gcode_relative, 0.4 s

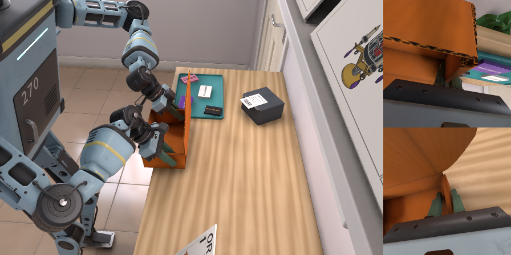R 485 -47 41, 62 3 -78, 2 -100 -3, 23. L 484 170 39, 66 2 -75, -3 100 0, 9. Base. Camera 613 -734 811, -7 74 -67, 99 10 0

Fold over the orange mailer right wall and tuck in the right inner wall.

T1 G91 G1 X0.9 Y-0.4 Z-0.6 A-0.1 B0.2 C-0.1 S0.0
T2 G91 G1 X0.0 Y0.0 Z0.0 A0.0 B0.0 C0.0 S0.0
